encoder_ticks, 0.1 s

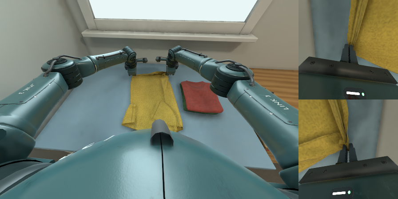R joints 80 1 -94 30 77 -56 -61, 708 -73 29, 42 6 -91, 90 8 42, 7. L joints 78 18 -92 52 66 -61 -44, 686 166 24, 42 4 -91, -90 -8 -43, 2. Torso joints 357. Base. Head 5 52. Camera 104 7 477, 61 5 -79, 9 -100 0
2955,2058,981,2392,2924,1409,1353,7,2941,2256,1004,2639,2803,1359,1545,2,357,0,0,2048,2106,2639

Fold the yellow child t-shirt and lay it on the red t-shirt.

2954,2055,983,2383,2927,1409,1347,4,2941,2256,1004,2638,2803,1359,1544,0,357,0,0,2048,2106,2639
